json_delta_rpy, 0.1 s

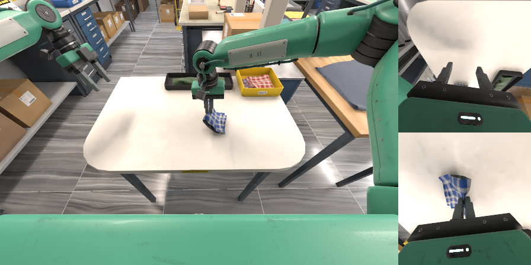R 561 -38 82, 0 -8 -100, 9 99 -8, 6. L 615 368 169, -13 -37 -92, 98 -16 -7, 59. Base. Head 0 52. Camera 131 2 490, 61 0 -79, 0 -100 0

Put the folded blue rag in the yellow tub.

{"right": {"position": {"x": 3.7, "y": -5.3, "z": 12.4}, "grip": 0.06}}
